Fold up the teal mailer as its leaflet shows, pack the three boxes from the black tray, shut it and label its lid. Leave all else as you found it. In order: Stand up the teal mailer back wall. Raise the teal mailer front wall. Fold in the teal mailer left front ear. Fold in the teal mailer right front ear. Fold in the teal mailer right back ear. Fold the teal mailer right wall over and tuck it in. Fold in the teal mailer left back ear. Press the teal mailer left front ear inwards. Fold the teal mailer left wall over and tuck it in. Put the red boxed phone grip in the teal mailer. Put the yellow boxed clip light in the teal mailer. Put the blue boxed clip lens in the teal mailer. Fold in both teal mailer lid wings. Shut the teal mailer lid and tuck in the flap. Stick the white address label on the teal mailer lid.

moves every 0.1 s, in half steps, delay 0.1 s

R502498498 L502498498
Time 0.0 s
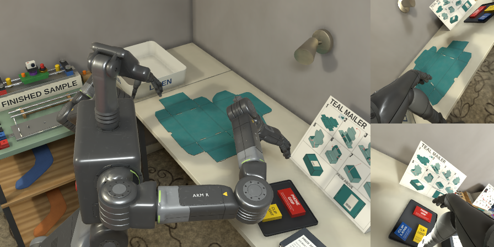C537 R562729514500600500599500517096t515488623i521606624m504606625r487607622l472604602e537696431 L451743626500600500401500483096t515512623i521394624m504394625r487393622l472396602e384734577

R500492498e495518509 L502492498
R500476498e485540520 L500478498e506490501
R500462500e472550530 L500462498e508478503
R502460498e465544535 L500458498e508472503
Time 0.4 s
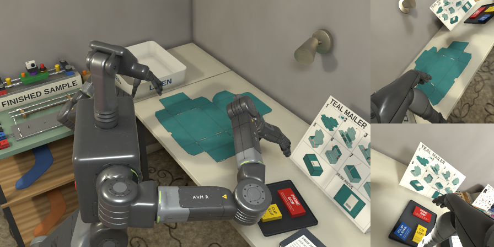C537 R562726514500600500599500517096t515488623i521606624m504606625r487607622l472604602e536700432 L451740626500600500401500483096t515512623i521394624m504394625r487393622l472396602e384734577

R502472498e463546538 L502468498e507476503
R502490498e467552537 Le507492503
R502500498e479538525
L502498500
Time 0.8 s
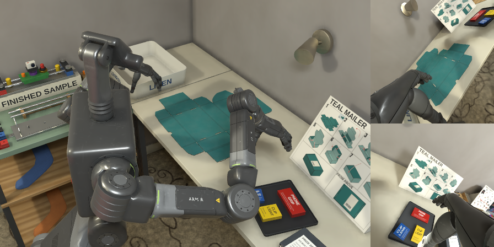C537 R562722514500600500599500517096t515488623i521606624m504606625r487607622l472604602e529709439 L451735626500600500401500483096t515512623i521394624m504394625r487393622l472396602e385730577

hold
hold
hold
L504496497
L505498495 B499501501
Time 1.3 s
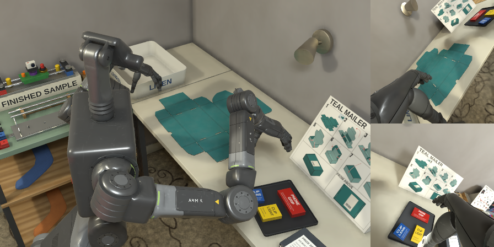C537 R562722514500600500599500517096t515488623i521606624m504606625r487607622l472604602e528711440 L451735626500600500401500483096t515512623i521394624m504394625r487393622l472396602e386730577

L511498492 B499503503
L515498490500502500500 B498504504
L519498489 B498505505
L522498485500504500500 B497506506
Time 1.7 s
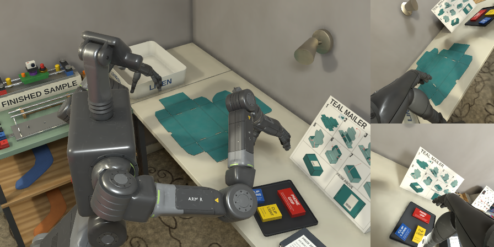C537 R561722516500600500598500518096t515488623i521606624m504606625r487607622l472604602e528711442 L451735626500600500401500483096t515512623i521394624m504394625r487393622l472396602e385730578

L526496482 B497508507
L531498479500504500500 B496509508
L535498477500504500500 B495510509
L537498474500504500500 B495510510
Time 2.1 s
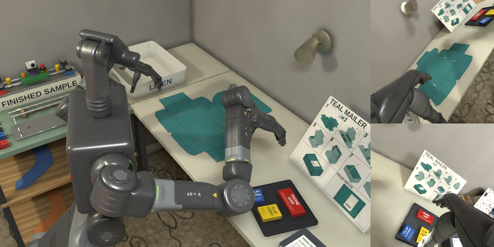C537 R558722522500600500598500520096t515488623i521606624m504606625r487607622l472604602e527711447 L451735627500600500401500483096t515512623i521394624m504394625r487393622l472396602e382730581

L540496472500504500500 B495511511
L544496469500506500500 B494512512
L548498469500506500500 B494513512
L548498469500506500500 B494514513
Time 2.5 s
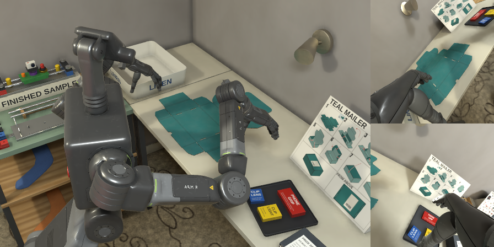C537 R554722530500600500597500523096t515488623i521606624m504606625r487607622l472604602e525711454 L451735626500600500401500483096t515512623i521394624m504394625r487393622l472396602e377730586

L550498466500506500500 B493515513
L554498466500506498500 B493515514
L553498464500506498500 B493515514
L553498464500506500500 B493515515
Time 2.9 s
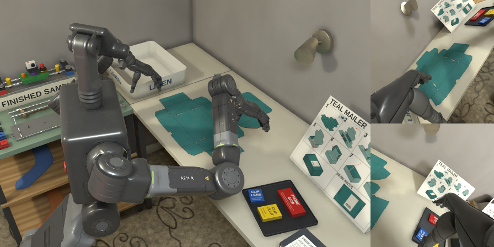C537 R547722541500600500596500527096t515488623i521606624m504606625r487607622l472604602e522711463 L451735627500600500401500483096t515512623i521394624m504394625r487393622l472396602e372729593

L555496464500506500500 B493515515
L555496464500506500500 B493515515
L555498464500506500500 B493516515
L555498464500508500500 B492516515
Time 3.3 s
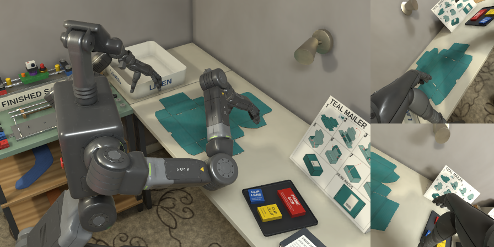C537 R540722551500600500595500531096t515488623i521606624m504606625r487607622l472604602e518711472 L451735627499600500402499483096t515512623i521394624m504394625r487393622l472396602e367727601

L553498464500508498500 B493515514
L551498464502506498500 B493515514
L551498464502506498500 B493514513
L550498466500506500500 B493514513
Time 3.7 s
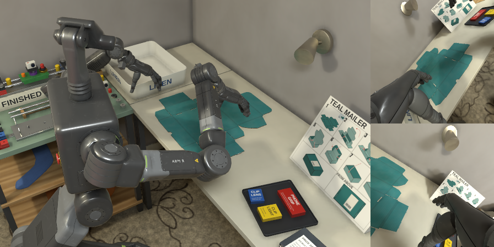C537 R533722561500600500594500535096t515488623i521606624m504606625r487607622l472604602e514711481 L451735627500600500401500483096t515512623i521394624m504394625r487393622l472396602e361724610

L546496469 B494513512
L544496471500504500500 B495512512
L541498474500504498500 B495511511
L538498472500506498500 B495511510
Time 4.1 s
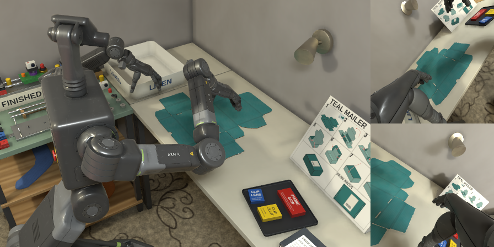C537 R526722570500600500592500538096t515488623i521606624m504606625r487607622l472604602e510711489 L451735627500600500401500483096t515512623i521394624m504394625r487393622l472396602e358719619

L533498475 B496510509
L529498480500504500500 B496508508
L526498482 B496507507
L524498482500502500500 B497506506
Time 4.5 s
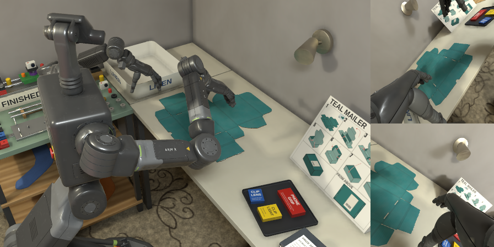C537 R521722576500600500591500541096t515488623i521606624m504606625r487607622l472604602e507711495 L451735627500600500401500483096t515512623i521394624m504394625r487393622l472396602e355715626

L518496485500502500500 B498505505
L515498490 B499504504
L509498493
L505498495 B499501501
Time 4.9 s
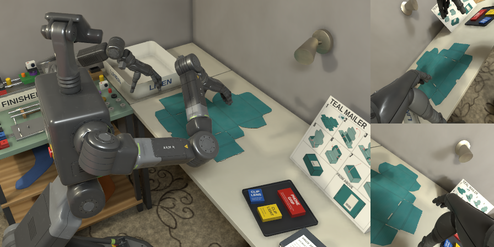C537 R519722578500600500591500542096t515488623i521606624m504606625r487607622l472604602e506711498 L451735627500600500402500483096t515512623i521394624m504394625r487393622l472396602e353711630

hold
hold
hold
hold
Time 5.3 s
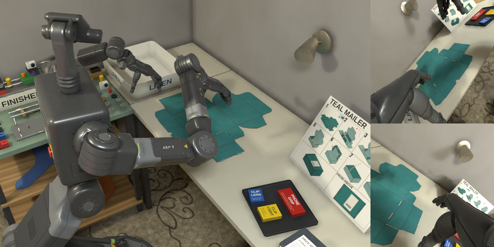C537 R519722578500600500591500542096t515488623i521606624m504606625r487607622l472604602e505711498 L451735626500600500402500483096t515512623i521394624m504394625r487393622l472396602e353710630

hold
B497505505
B492517517
B486529529
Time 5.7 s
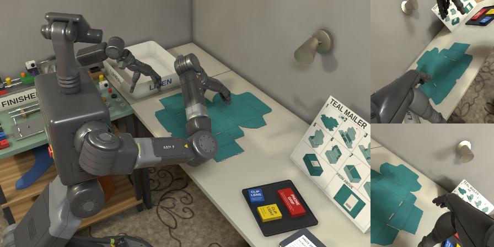C537 R518722579500600500590500543096t515488623i521606624m504606625r487607622l472604602e505711499 L450735627500600500402499482096t515512623i521394624m504394625r487393622l472396602e352710630

B483534534
B484531530
B490519519
hold
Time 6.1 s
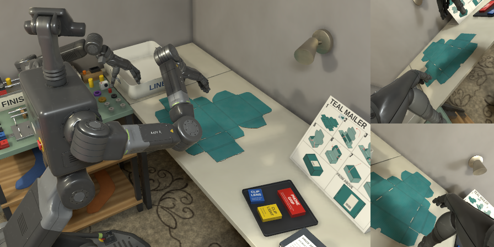C537 R496722600501600499586500551096t515488623i521606624m504606625r487607622l472604602e494711517 L425735641500600499404500473096t515512623i521394624m504394625r487393622l472396602e330711633

hold
hold
hold
hold
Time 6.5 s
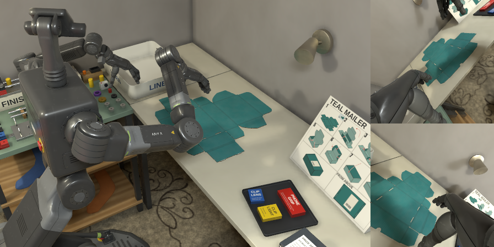C537 R499722598500600500586500551096t515488623i521606624m504606625r487607622l472604602e493711517 L427734639499600500404499473096t515512623i521394624m504394625r487393622l472396602e328709634

hold
hold
hold
hold
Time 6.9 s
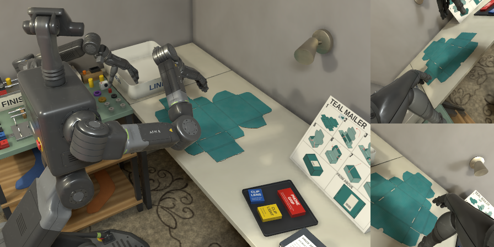C537 R497722600500600500586500551096t515488623i521606624m504606625r487607622l472604602e493711518 L425735640500600499404500472096t515512623i521394624m504394625r487393622l472396602e328710633

hold
hold
R517516493500496500500t500503501i500499501m500499500r500498500l500499501e515494482 L522510515500502500500t500497501i500502501m500501500r500502500l500501501
R534532485498492500500t500512503i500494502m500496500e531488461 L548522527502504502500t500488503i500506502m500504500
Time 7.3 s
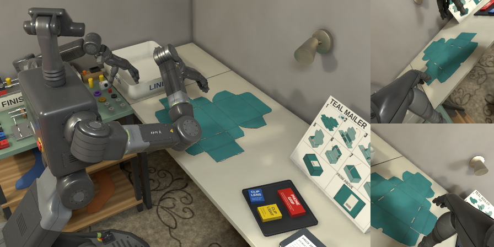C537 R498722599500600500586500552096t515488623i521606624m504606625r487607622l472604602e493711518 L426735640500600500404500473096t515512623i521394624m504394625r487393622l472396602e328710634

R549544479496490501500t500505501i500498501m500498500e535484450 L562528537t500495501i500502501m500502500e536390555
R542538484498492500500t500498499i500501500e525492462 L552524535502502502500t500502499i500499500e534424539
R532528487498494500500 L539518531m500499500e535492519
R523524489500494500500 L534516523502502500500e537554507
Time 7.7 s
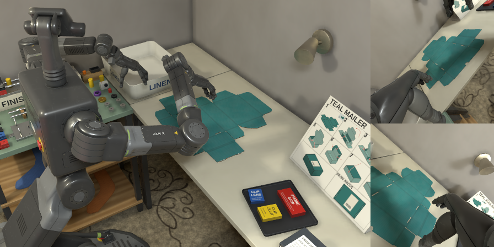C537 R506730596500600498583501556096t515492624i521603625m504604625r488605622l472603603e498709510 L435740647498600501403498475096t515507624i521397625m504396625r488395622l472397603e334694642

R521520489500494500500 L531514520e539564502
R523522489498494500500 L531516518502502502500
R529524488498494500500 L535518521502502502500
R544540481498492498500 L556526538502504502500
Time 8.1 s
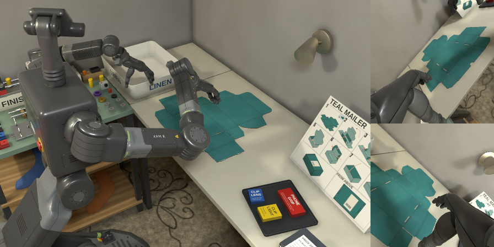C537 R510734595500600497580502560096t515490623i521604625m504604625r488605622l472603603e499711507 L442744651497600501403498476096t515510623i521396625m504396625r488395622l472397603e341706643

R559558475498488498500 L576538551502506502500
R571568473496486501500e501528464 L592546559505506503500
R573568473496484501500 L596548561505506503500
R571568471496484501500 L594546561505506503500
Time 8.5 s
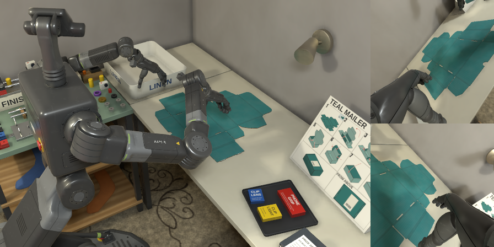C537 R522746591500600494575504566096t515490623i521604625m504604625r488605622l472603603e500714500 L456752662495600503402496479096t515510623i521396625m504396625r488395622l472397603e357718643

R569568472496484499500 L590546562504506501500
R569568472496484499500 L590546562506506501500
R569568472496486499500 L590548564506506501500
R563566475498486498500 L588548562504506501500
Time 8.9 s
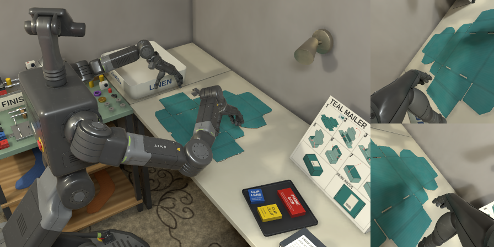C537 R536759586501600491568506573096t515490623i521605625m504604625r488605622l472603603e500718496 L474761674493600505402494484096t515510623i521396625m504396625r488395622l472397603e379723641

R555562478498488500500 L581548557504504501500
R536562483498492500500 L558554540504504501500
R517556489 L531556522
R503536495 L509540509
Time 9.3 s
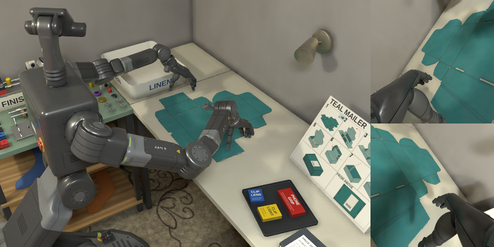C537 R545772582502599489562508578096t515490623i521605625m504604625r488605622l472603603e499720495 L488772683491599507401492487096t515510623i521396625m504396625r487395622l472397603e402719637

L499518504
hold
hold
hold
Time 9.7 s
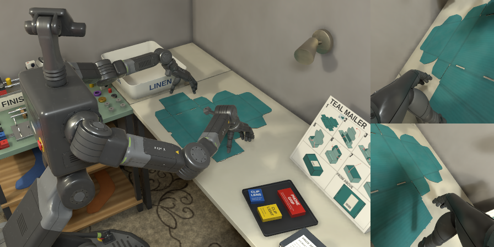C537 R546775582502599489562507578096t515490623i521605625m504604625r488605622l472603603e498721496 L489776685492599508401493487096t515510623i521396625m504396625r487395622l472397603e406719635

L500496498
hold
R497496496
hold
R499496496
hold
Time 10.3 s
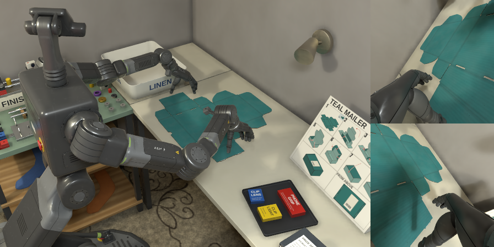C537 R545775582502599489562507578096t515490623i521605625m504604625r488605622l472603603e498721495 L489776685492599508401493487096t515510623i521396625m504396625r487395622l472397603e406719635

hold
R498510498 L498510498
R498522500 L498522498
R496532501 L498530498
R498528498 L498528498
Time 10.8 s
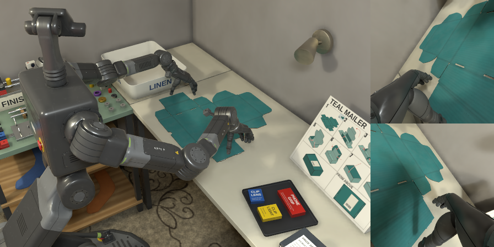C537 R545778582502599489562507578096t515490623i521605625m504604625r488605622l472603603e498722496 L489779685492599508401493487096t515510623i521396625m504396625r487395622l472397603e407720635

R498518498 L498516498
hold
L495502497
R500500498500498500500
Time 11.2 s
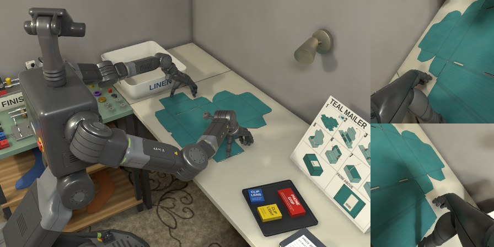C537 R545781582502599489562507578096t515490623i521605625m504604625r488605622l472603603e497723497 L489781685493599508401494487096t515510623i521396625m504396625r487395622l472397603e408720634

hold
Rm500501500
R498500498
hold
R493500495 L495502491
R484500490m501501500 L490502473
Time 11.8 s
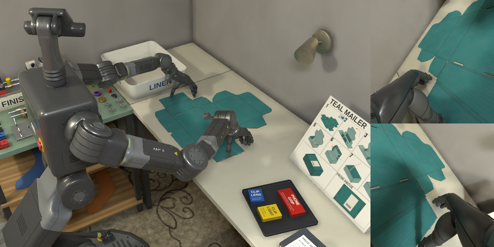C537 R545781582503599490562506578096t515490623i521605625m503604625r488605622l472603603e497723497 L489781685493599508401494487096t515510623i521396625m504396625r487395622l472397603e408720634

R477500481 L486502460
R480500475 L486502458m501501501
R487500464 L484502458
R487502451m501498501 L484502448m502502501
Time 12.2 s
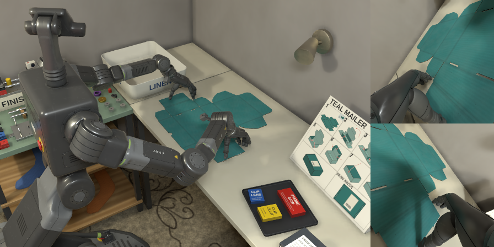C537 R542781580503599490562506578096t515490623i521605625m504606625r488605622l472603603e497725492 L487781680493599508401494487096t515510623i521396625m503394625r487395622l472397603e401725634

R485502442 L481502438498500502500m502503501
R482502436m500497501 L478502432
R482502434 L476502433m502504501
R482502436m499495501 L478502434
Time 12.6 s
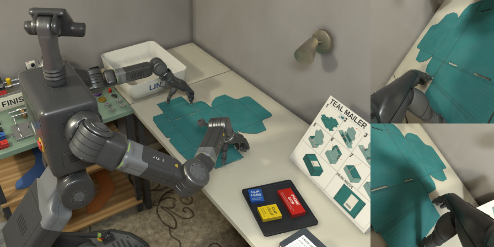C537 R539781570503599490562506579096t515490623i521605625m505607625r488605622l472603603e497727481 L484781670493599508401495486096t515510623i521396625m504394625r487395622l472397603e392730634

R482502436 L478502434499498504500
R482502436i500499500m499495501 L478502432
R482502436498498502500 L478502432i501501500
R482502436 L476504435m500502500
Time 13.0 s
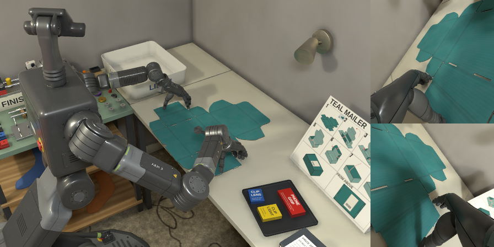C537 R536781559503599490562506579096t515490623i521604625m504605625r488605622l472603603e497729469 L481781658493599508401494485096t515510623i521396625m505396626r487395622l472397603e385734633

R482502436m500496501 L476504435
R482502436 L478502432m500502500
R482502436 L478502432498500502500
R482504436 L478502432
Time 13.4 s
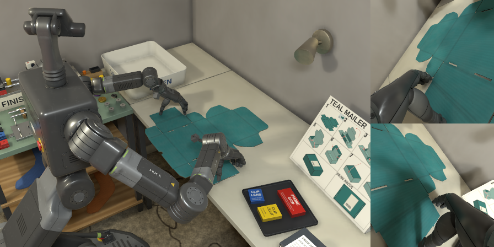C537 R533781547503599490561506579096t515490623i521604624m504604625r488605622l472603603e495728457 L477781646493599508401494485096t515510623i521397625m504396625r487395622l472397603e379736631

R482504436 L476502435
R482502436 L478502434i500501500m501501500
R483502442 L479502440i500502500
R487502455m500497500 L485502454500500502500i500503501
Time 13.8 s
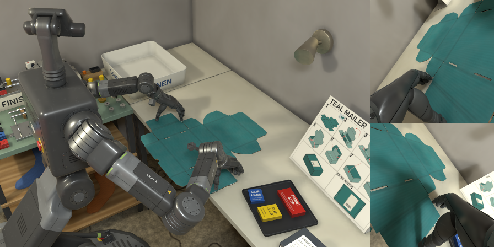C537 R530781536503599491561505579096t515490623i521604624m504604626r488605622l472603603e492725445 L473781634493599508401494485096t515510623i521397625m504397625r487395622l472397603e375739629

R492504471 L489502469i500504501m501500500
Li500505501
Li500506501
L498502498i500505502m500500501
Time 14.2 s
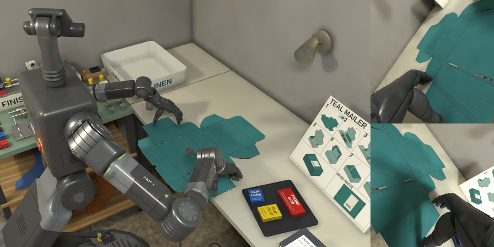C537 R528781529503600491561506579096t515490623i521604624m504604625r488605622l472603603e491724439 L471781628493599508401494484096t515510623i521400625m505396625r487395622l472397603e373741628

Li500506502
R498502498498498500500 Li500507502
Lm500499500
R500502498i500499500m500498501
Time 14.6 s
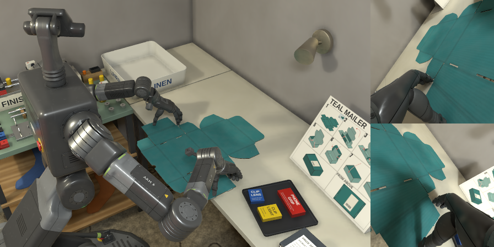C537 R528781529503599490561506579096t515490623i521604624m504604625r488605622l472603603e491724439 L471781628493599508401494485096t515510623i521403627m504397626r487395622l472397603e373741628

R500502498i500498501 Li500504501
Ri500497501 Li500503500
Ri500495501
Ri500495501 Li500502500
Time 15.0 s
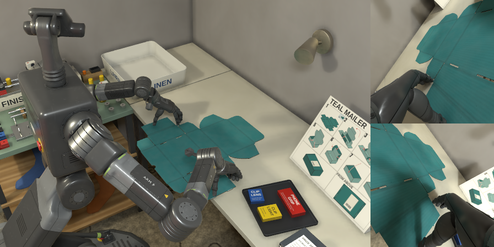C537 R528781529504599490560505580096t515490623i521604625m504604625r488605622l472603603e491723439 L471781628493599508401494485096t515510623i521404627m504396626r487395622l472397603e373741628

Ri500496501
Ri500497501
Ri500496501
Ri500496501m500499500 Lm499500500
